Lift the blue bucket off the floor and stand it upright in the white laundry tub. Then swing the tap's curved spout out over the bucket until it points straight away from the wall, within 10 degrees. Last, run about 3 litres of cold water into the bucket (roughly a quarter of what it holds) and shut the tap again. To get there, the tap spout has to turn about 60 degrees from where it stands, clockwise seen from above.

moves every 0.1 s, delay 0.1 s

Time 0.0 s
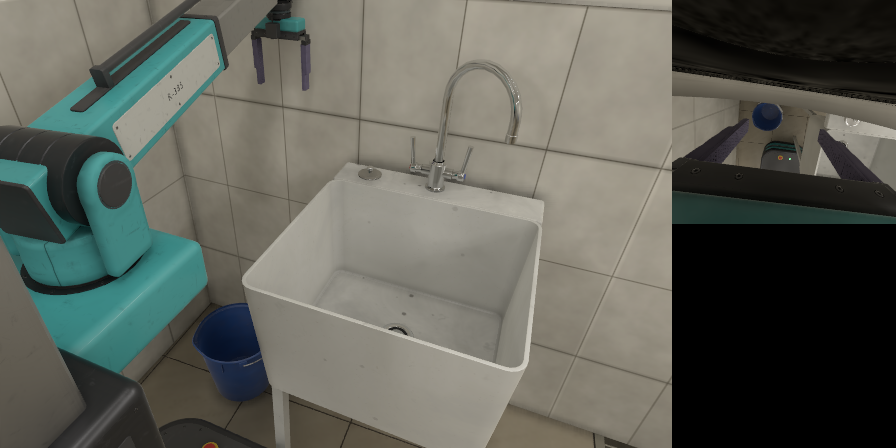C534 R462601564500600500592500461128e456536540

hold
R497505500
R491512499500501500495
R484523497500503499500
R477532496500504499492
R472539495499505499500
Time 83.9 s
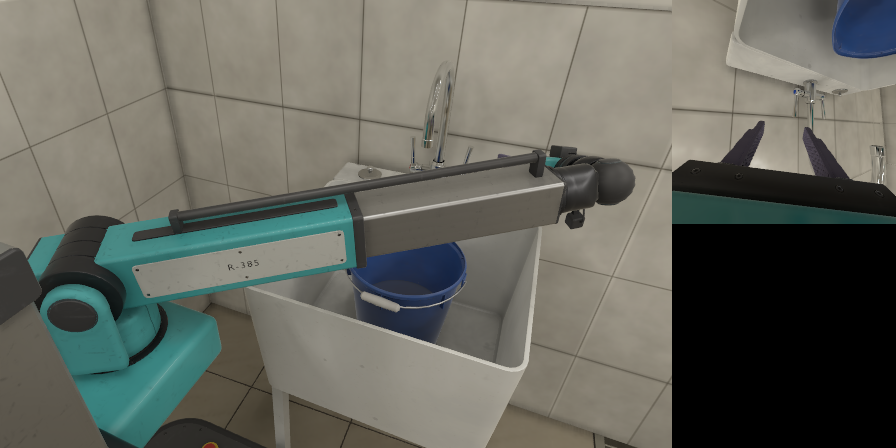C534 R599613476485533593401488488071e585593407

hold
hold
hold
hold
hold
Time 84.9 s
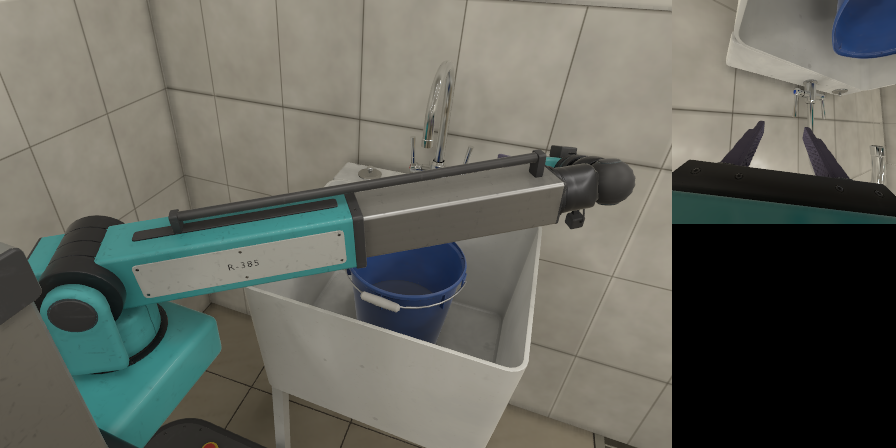C534 R599613476485533593401488488071e585593407

hold
hold
hold
hold
hold
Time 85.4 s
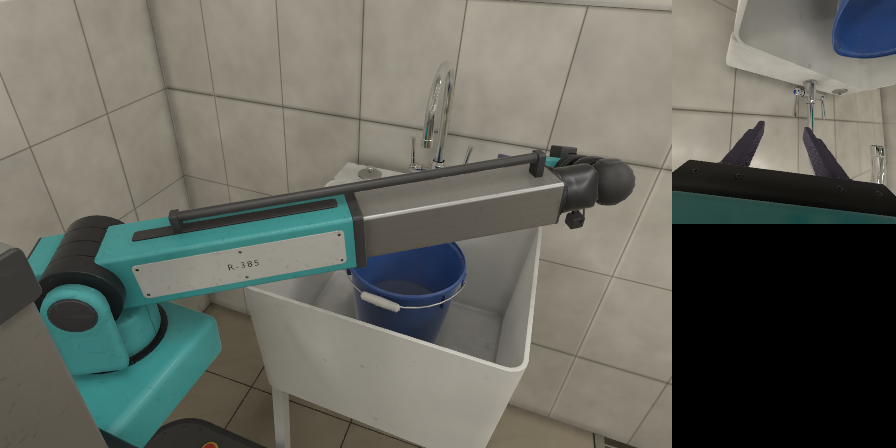C534 R599613476485533593401488488071e585593407

done
